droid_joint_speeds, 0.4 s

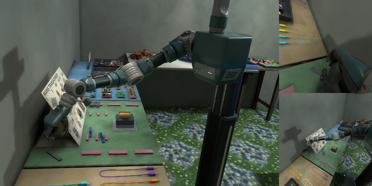R joints 58 13 -42 45 44 -54 -7, 755 -87 98, 1 -1 -100, 92 40 0, 15, tips 17 26 106, 17 68 107, 6 44 74, -10 40 66, -21 39 60. Torso joints 767. Base. Camera 897 803 644, -47 -81 -35, -88 48 7

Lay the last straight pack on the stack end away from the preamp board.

[0.00, 0.01, 0.00, 0.01, 0.00, 0.00, 0.00, 0.84, 0.000, 0.000, 0.000, 0.000, 0.000, 0.000, 0.000, 0.000, 0.000, 0.000, 0.000, 0.000, 0.000, 0.000, 0.000, -0.091, 0.000, 0.000, 0.000]
